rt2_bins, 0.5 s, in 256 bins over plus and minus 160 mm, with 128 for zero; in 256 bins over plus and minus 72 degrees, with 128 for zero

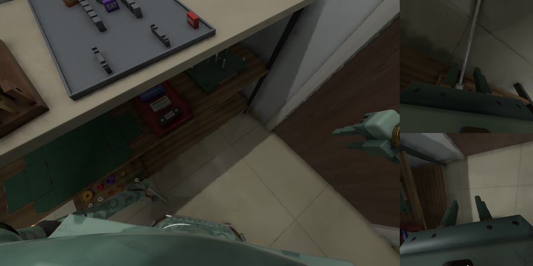R 506 -374 640, 34 0 -94, -60 -77 -22, 40. L 298 330 141, 12 21 -97, -88 48 -1, 36. Base. Head 8 66. Camera 308 8 1000, 40 6 -91, 14 -99 0

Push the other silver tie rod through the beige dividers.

0 128 128 128 128 128 128 162 132 131 102 132 126 126 172 128 128 128 128 128
